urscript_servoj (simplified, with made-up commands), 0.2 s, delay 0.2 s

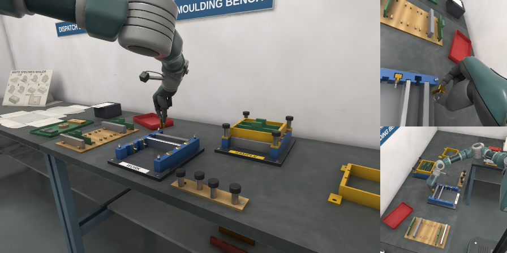R joints 68 47 -86 78 105 -45 -47, 596 -158 117, 1 0 -100, 43 90 1, 5, tips 15 32 124, 16 59 125, 7 45 63, -11 43 55, -22 42 51. Torso joints 790. Base. Camera -46 -713 347, 79 53 -30, 54 -84 -3
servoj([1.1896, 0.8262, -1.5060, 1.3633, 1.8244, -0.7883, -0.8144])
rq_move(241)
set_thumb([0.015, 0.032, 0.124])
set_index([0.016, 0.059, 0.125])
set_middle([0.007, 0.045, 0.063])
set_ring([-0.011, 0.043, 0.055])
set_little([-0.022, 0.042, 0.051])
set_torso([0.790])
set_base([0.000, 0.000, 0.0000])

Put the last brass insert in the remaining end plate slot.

servoj([1.1616, 0.7302, -1.4807, 1.2883, 1.9502, -0.9934, -1.2217])
rq_move(255)
set_thumb([0.017, 0.043, 0.121])
set_index([0.017, 0.049, 0.122])
set_ring([-0.011, 0.044, 0.055])
set_little([-0.021, 0.041, 0.051])
set_base([0.000, 0.000, -0.0003])
